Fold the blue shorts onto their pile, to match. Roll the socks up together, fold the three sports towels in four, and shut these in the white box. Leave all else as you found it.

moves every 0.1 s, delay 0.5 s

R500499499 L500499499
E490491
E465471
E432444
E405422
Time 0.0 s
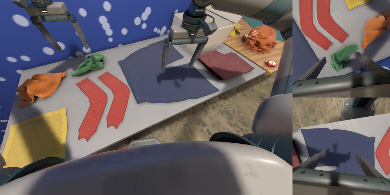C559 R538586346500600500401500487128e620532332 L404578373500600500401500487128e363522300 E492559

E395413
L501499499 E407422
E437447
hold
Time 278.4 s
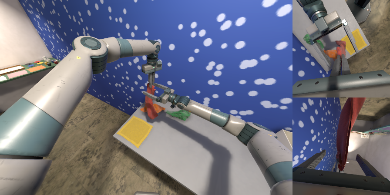C540 R506608405421500562438500421128e620603305 L509604403500600500419500441005e451528340 E503540

hold
hold
hold
hold
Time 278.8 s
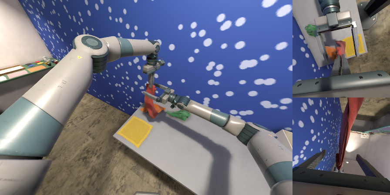C540 R506608405421500562438500421128e620604305 L509604403500600500437499422005e452528340 E503540

R498499499
R498500499
hold
hold
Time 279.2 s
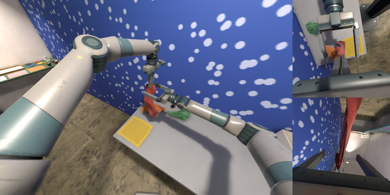C540 R506608405421500562438500421128e620604305 L509604403500600500438499421005e452528340 E503540

hold
hold
hold
hold
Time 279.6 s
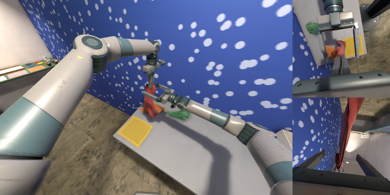C540 R505608406421500562438500421128e620603305 L509604403500600500438499421005e452528340 E503540

hold
hold
hold
hold
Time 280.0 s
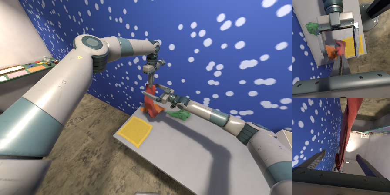C540 R505608406421500562438500421128e620604305 L509604403500600500438499421005e452528340 E503540

hold
hold
hold
hold
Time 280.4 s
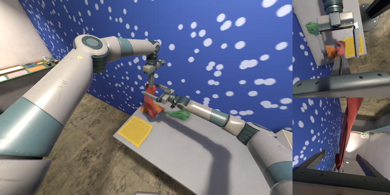C540 R505608406421500562438500421128e620604305 L509604403500600500438499421005e452528340 E503540

hold
hold
hold
hold
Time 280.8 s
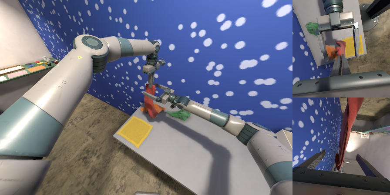C540 R505608406421500562438500421128e620604305 L509604403500600500438499421005e452528340 E503540

hold
hold
hold
hold
hold
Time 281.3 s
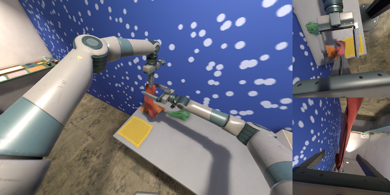C540 R505608406421500562438500421128e620603305 L509604403500600500438499421005e452528340 E503540

R499499498500500500471
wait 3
R498499498500500500470
hold
R498499498500500500470
hold
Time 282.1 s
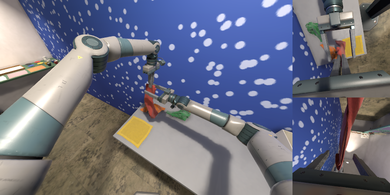C540 R506608406421500562438500421099e620603305 L509604403500600500438499421005e452528340 E503540

R498498499500500500489
hold
hold
hold
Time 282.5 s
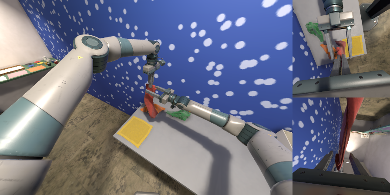C540 R506609406421500562438500421041e620604305 L509604403500600500438499421005e452528340 E503540

R499499498501500499490
hold
R498499498500500500490
R498499498
R498499498500500500497
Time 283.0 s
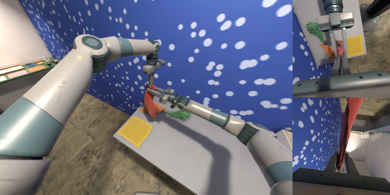C540 R505608406421500562438500421030e620603305 L509604403500600500438499421005e452528340 E503540

hold
hold
hold
hold
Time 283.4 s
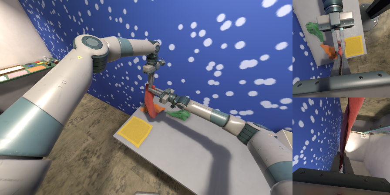C540 R506608406421500562438500421011e620603305 L509604403499600499438499421005e452528340 E503540

hold
hold
hold
hold
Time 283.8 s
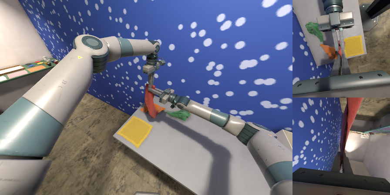C540 R506608406421500562438500421008e620603305 L509604403499600499438499421005e452528340 E503540

hold
hold
hold
hold
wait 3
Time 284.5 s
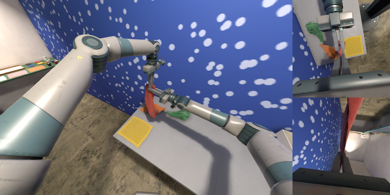C540 R506608406421500562438500421008e620603305 L509604403499600499438499421005e452528340 E503540

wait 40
L499499498501500499515
hold
hold
L498498499500500500500
hold
hold
hold
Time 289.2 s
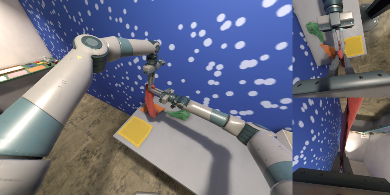C540 R505608406421500562438500421008e620603305 L509604403500600500438500421020e451527340 E503540

hold
hold
hold
hold
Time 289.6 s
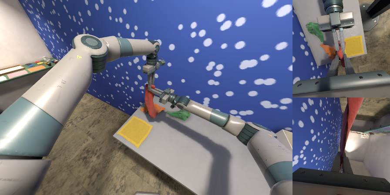C540 R506608406421500562438500421008e620603305 L509604403500600500438500421020e452527340 E503540

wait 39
L498499498500500500519
hold
hold
hold
L498497498500500500508
L497492499
L494484500500500500507
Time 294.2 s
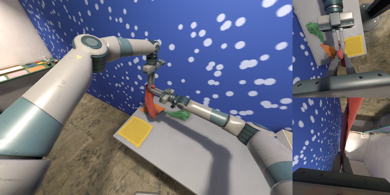C540 R506608406421500562438500421008e620603305 L509604403500600500438500421039e452527340 E503540

L491473501
L488464501500500500507
L486458502e504485494
L486458502500500500507
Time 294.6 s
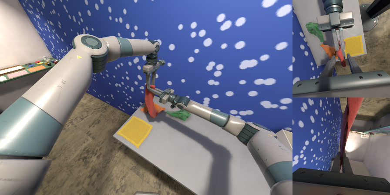C540 R506608406421500562438500421008e620603305 L508603403500600500438500421047e452527340 E503540

L487462501
L491471500
L494483500
L496493499
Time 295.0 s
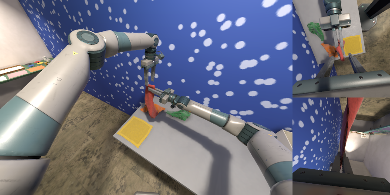C540 R506608406421500562438500421008e620603305 L505590405500600500438500421068e451522338 E503540

hold
hold
hold
hold
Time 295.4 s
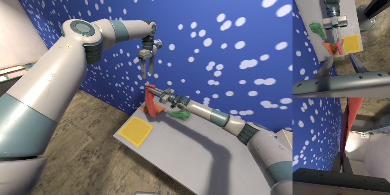C540 R506608406421500562438500421008e620603305 L502581406500600499438499422068e451518337 E503540

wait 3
R498499498486500511500
R498499498472500521500
R498499498463500529500
R499498498461500530500
R499499498461500531500
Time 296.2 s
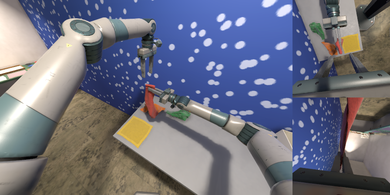C540 R506608406421500562438500421008e620603305 L502581406500600500438499421068e451517337 E503540

R498498498461500531500e500493504
R498499498461500530500
R497499498461500530500
R498498498460500530500 L498499497
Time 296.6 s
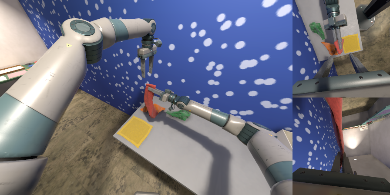C540 R506608406421500562446453431008e620603305 L502581406500600499438499421068e451517337 E503540

R498498498460500530500
R498497498461500530500
R498498497461501530500
R498498497461501531500e500488506
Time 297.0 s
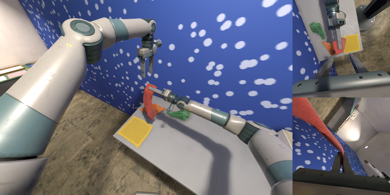C540 R506608406421500561473410466008e621601306 L502581406500600499438499421068e451517337 E503540

R498499496460500531500
R497498497461500531500
R497498497461500530500
R497498497460500530500e498495504
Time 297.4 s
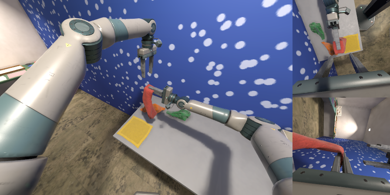C540 R506608406421500562515403520008e622595308 L502581405500600499438499422068e451517336 E503540

R498498497460500531500
R498498497460500531500
R497498497461500531500
R498498498461500530500
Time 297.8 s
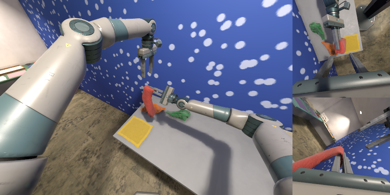C540 R506608406421500562548436561008e622593309 L502581405500600499438499421068e451517336 E503540

R498498498461500530500
R498498498460500530500
R498499497460501531500
R498498497460501531500
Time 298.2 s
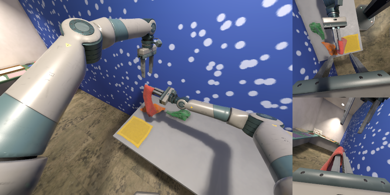C540 R506608406421500561561494579008e622592309 L502581405500600499438499421068e451517336 E503540

R498498497460501531500e497499503
R498498498460500531500
R497498498461500531500
R497499498461500530500
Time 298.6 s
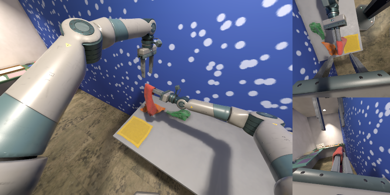C540 R506608406421500561554547570008e622591310 L502581405500600499438499421068e451517336 E503540

R497499497461500530500e498496503
R498498497460500530500
R498498497460500531500
R498498498460500531500
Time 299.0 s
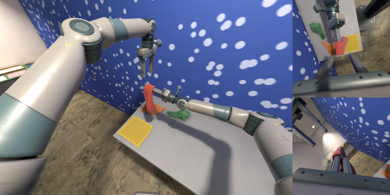C540 R506608406421500562527590534008e622591310 L502581405500600500438499421068e451517336 E503540

R498498498460501531500
R498498498460501530500e498499502
R498498497463500529500
R498498497475500520500e498497503
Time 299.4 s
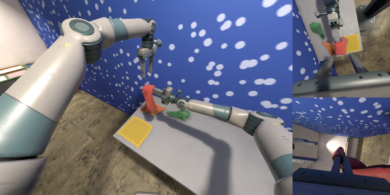C540 R506608406421500561489598486008e622590310 L502581405500600500438499421068e451517336 E503540

R498499497487500510500
hold
R498498498
hold
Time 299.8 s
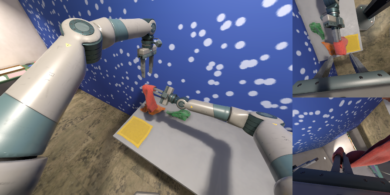C540 R506608406421500562456570444008e622590310 L502581405500600499438499421068e451517336 E503540

hold
hold
hold
R497498497
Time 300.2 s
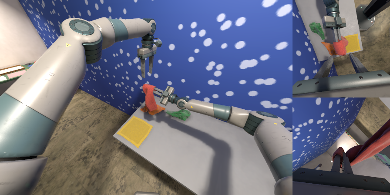C540 R506608406421500562450559436008e622590310 L502581405500600499438499421068e451517336 E503540

hold
hold
hold
hold
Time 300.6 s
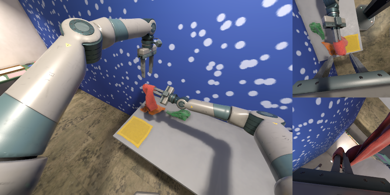C540 R506608406421500562450559436008e622590310 L502581405500600499438499421068e451517336 E503540

hold
hold
hold
R498498497487500511500
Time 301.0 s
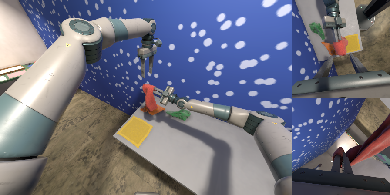C540 R506608406421500562450559436008e622590310 L502581405500600499438499421068e451517336 E503540

R498498497473500521500
R498498497463500529500
R498498497462500529500
R498498497471500522500
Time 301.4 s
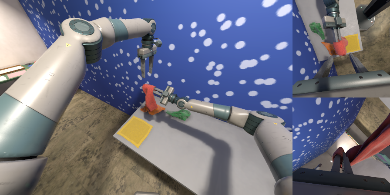C540 R505608406421500562450559436008e622590310 L502581405500600499438499421068e451517336 E503540

R498498498483500513500
R497498498491500507500
R497499498493500505500
R497498497493500505500
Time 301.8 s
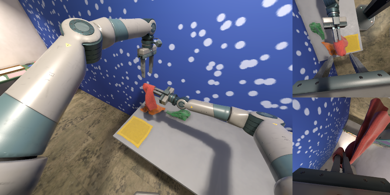C540 R506608406421500561439514422008e622591310 L502581405500600499438499421068e451517336 E503540

R498498497493501505500
R498498497494501505500
R498499497493500505500
R498498497493500505500
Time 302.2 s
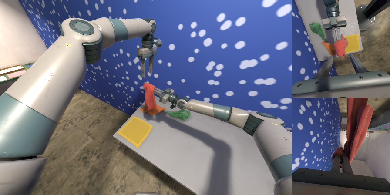C540 R505608406421500561439491421008e622591310 L502581405500600499438499421068e451517336 E503540

R494497498493500505500e494517496
R494498498494500505500e486543486
R498499497490500508500e485553481
R502499497480501516500
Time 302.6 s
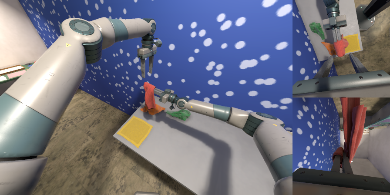C540 R506608406421500562439481423008e622592309 L502581405500600499438499421068e451517336 E503540

R501496496470500525500 L499499498
R499496497463500529500
R497498497461500531500
R498498498461500530500
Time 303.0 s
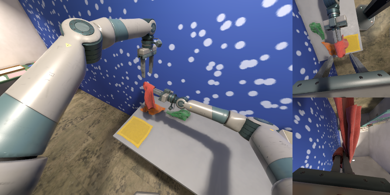C540 R505609406421501562441470425008e620603305 L502581405500600499438499421068e451517336 E503540

R498499498461500530500
R498498499461500531500
R498498498460500531500
R498498498460500531500
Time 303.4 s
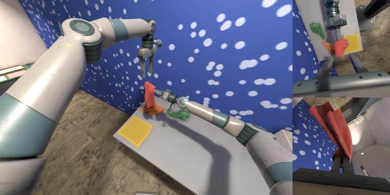C540 R505608406421500562459426447008e620604305 L502581406500600500438499421068e451517337 E503540

R499498499460500530500
R499499499461500530500
R499499499465500527500
R499499499477500518500
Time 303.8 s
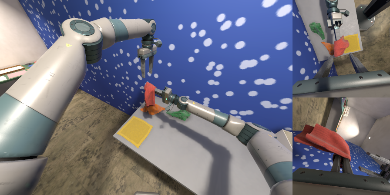C540 R505608405421500562494401492008e620604305 L502581405500600499438499421068e451517337 E503540

hold
hold
hold
hold
